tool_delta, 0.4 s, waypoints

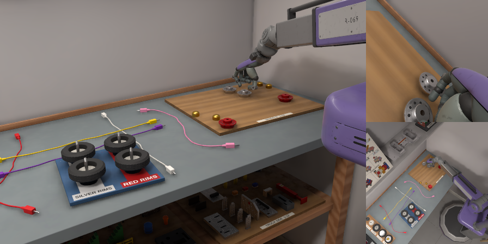R 220 409 1337, 0 100 0, -63 0 78, 16, tips 17 23 104, 17 72 106, 6 36 87, -8 31 78, -18 32 71. Base. Camera 447, -1 37 93, 100 3 0

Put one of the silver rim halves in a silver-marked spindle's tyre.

R499499517500500500501t500500500i500500500m500501500r500500500l500500500
